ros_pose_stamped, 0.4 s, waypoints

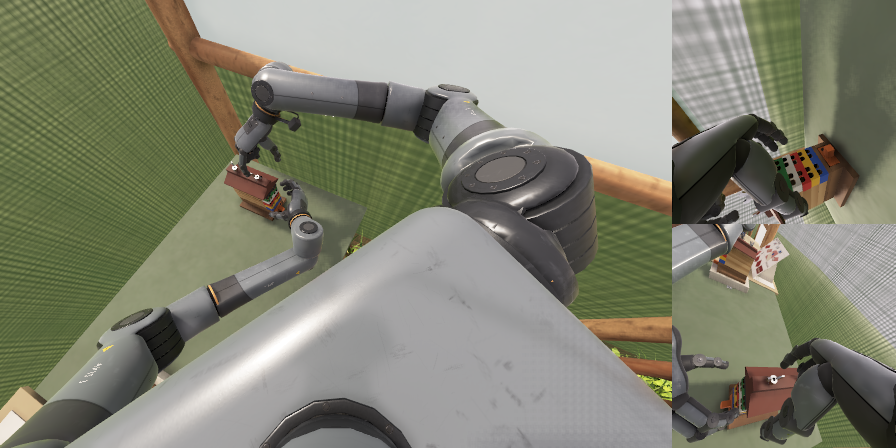R 571 -98 218, 0 0 -100, 12 99 0, 52, tips 17 0 124, 28 93 125, 6 44 75, -13 40 67. L 496 -95 108, 76 46 -46, -51 86 1, 78, tips 17 1 124, 28 -94 125, 6 -94 125, -17 -94 121. Base. Camera 100 -35 727, 35 -24 -91, -57 -83 0
right_pose: {position: {x: 0.5710, y: -0.0983, z: 0.2177}, orientation: {x: 0.060, y: 0.998, z: 0.001, w: 0.002}}
right_gripper: {position: 0.0523}
right_thumb: {thumb_x: 0.0168, thumb_y: -0.0005, thumb_z: 0.1235}
right_index: {index_x: 0.0278, index_y: 0.0931, index_z: 0.1246}
right_middle: {middle_x: 0.0056, middle_y: 0.0436, middle_z: 0.0746}
right_ring: {ring_x: -0.0131, ring_y: 0.0401, ring_z: 0.0666}
left_pose: {position: {x: 0.4961, y: -0.0952, z: 0.1085}, orientation: {x: -0.224, y: 0.825, z: 0.142, w: 0.498}}
left_gripper: {position: 0.0779}
left_thumb: {thumb_x: 0.0171, thumb_y: 0.0005, thumb_z: 0.1239}
left_index: {index_x: 0.0278, index_y: -0.0935, index_z: 0.1248}
left_middle: {middle_x: 0.0056, middle_y: -0.0943, middle_z: 0.1245}
left_ring: {ring_x: -0.0168, ring_y: -0.0943, ring_z: 0.1210}
base: {forward: 0.0000, left: 0.0000, turn_left: 0.000}

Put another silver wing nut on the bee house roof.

right_pose: {position: {x: 0.5709, y: -0.0980, z: 0.2178}, orientation: {x: 0.060, y: 0.998, z: 0.001, w: 0.002}}
right_gripper: {position: 0.0521}
right_thumb: {thumb_x: 0.0169, thumb_y: 0.0003, thumb_z: 0.1235}
right_index: {index_x: 0.0275, index_y: 0.0934, index_z: 0.1245}
right_middle: {middle_x: 0.0056, middle_y: 0.0437, middle_z: 0.0745}
right_ring: {ring_x: -0.0132, ring_y: 0.0401, ring_z: 0.0661}
left_pose: {position: {x: 0.5123, y: -0.1069, z: 0.0850}, orientation: {x: -0.225, y: 0.828, z: 0.138, w: 0.494}}
left_gripper: {position: 0.0782}
left_thumb: {thumb_x: 0.0171, thumb_y: 0.0003, thumb_z: 0.1238}
left_index: {index_x: 0.0279, index_y: -0.0935, index_z: 0.1248}
left_middle: {middle_x: 0.0056, middle_y: -0.0946, middle_z: 0.1246}
left_ring: {ring_x: -0.0173, ring_y: -0.0941, ring_z: 0.1211}
